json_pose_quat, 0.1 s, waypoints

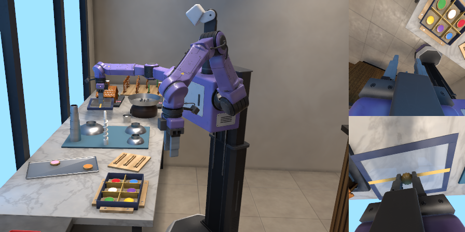R 353 -752 96, 0 1 -100, 37 93 1, 28. L 477 437 247, 0 0 -100, -14 -99 0, 45. Base. Camera 1004 1394 723, -46 -83 -31, -88 48 3
{"right": {"position": [0.353, -0.752, 0.096], "rotation": [0.001, 0.186, 0.982, 0.003], "gripper": 0.028}, "left": {"position": [0.477, 0.437, 0.247], "rotation": [0.002, 0.997, -0.071, 0.001], "gripper": 0.045}, "base": [0.000, 0.000, 0.000]}

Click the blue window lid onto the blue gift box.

{"right": {"position": [0.380, -0.698, 0.219], "rotation": [0.001, 0.226, 0.974, 0.003], "gripper": 0.000}, "left": {"position": [0.478, 0.437, 0.247]}}
